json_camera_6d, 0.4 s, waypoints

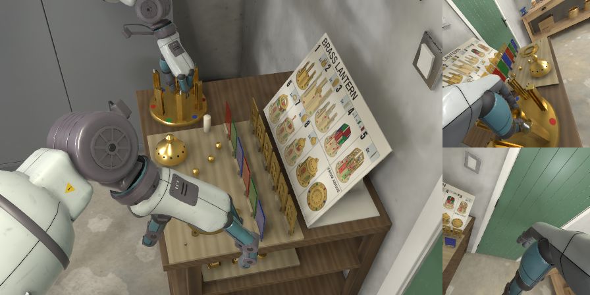R -35 142 778, -2 66 75, 99 11 -7, 119, tips 21 -14 152, 30 130 154, 6 130 155. L -124 -162 1533, -1 65 76, -67 -56 48, 12, tips 23 -35 153, 24 -79 155, 8 -56 78. Base. Camera 1109, 2 -66 -75
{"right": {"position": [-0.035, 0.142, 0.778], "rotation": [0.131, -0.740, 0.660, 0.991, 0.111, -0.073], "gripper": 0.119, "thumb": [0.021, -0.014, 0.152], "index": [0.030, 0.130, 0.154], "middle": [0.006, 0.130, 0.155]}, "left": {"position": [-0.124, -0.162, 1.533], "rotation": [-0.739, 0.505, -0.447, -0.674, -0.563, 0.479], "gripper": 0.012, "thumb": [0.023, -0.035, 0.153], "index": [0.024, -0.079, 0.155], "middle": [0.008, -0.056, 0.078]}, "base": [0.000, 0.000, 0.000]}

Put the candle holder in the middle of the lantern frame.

{"right": {"position": [-0.035, 0.142, 0.779], "rotation": [0.131, -0.740, 0.660, 0.991, 0.111, -0.072], "gripper": 0.119, "thumb": [0.021, -0.014, 0.152], "index": [0.030, 0.130, 0.154], "middle": [0.006, 0.130, 0.155]}, "left": {"position": [-0.124, -0.161, 1.536], "rotation": [-0.739, 0.505, -0.446, -0.674, -0.563, 0.479], "gripper": 0.000, "thumb": [0.025, -0.060, 0.145], "index": [0.028, -0.053, 0.146], "middle": [0.008, -0.056, 0.078]}, "base": [0.000, 0.000, 0.000]}
